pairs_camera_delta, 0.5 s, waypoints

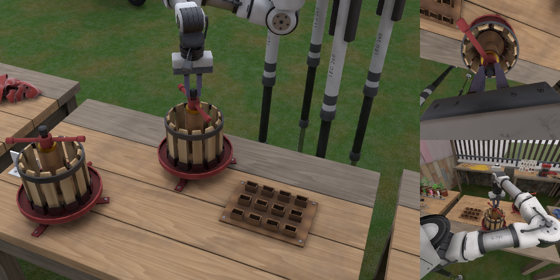R -49 -141 1358, 0 78 62, -99 8 -9, 21. Base. Camera 1016, -1 -78 -62

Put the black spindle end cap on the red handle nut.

grip=+11 | base forward=+0 left=+0 turn_left=+0.0
